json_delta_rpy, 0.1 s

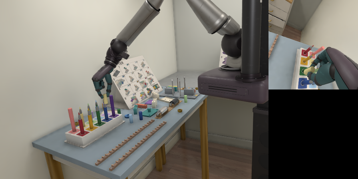R 450 429 182, 0 0 -100, 10 99 0, 4, tips 15 33 124, 16 60 125, 6 44 64, -10 41 57, -22 41 52. Base. Camera -356 853 420, 78 -58 -25, -61 -78 -11

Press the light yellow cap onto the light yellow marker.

{"arm": {"position": {"x": 12.6, "y": 18.1, "z": 1.6}, "rotation": {"roll": -0.1, "pitch": 0.0, "yaw": -0.2}, "grip": 0.00}}
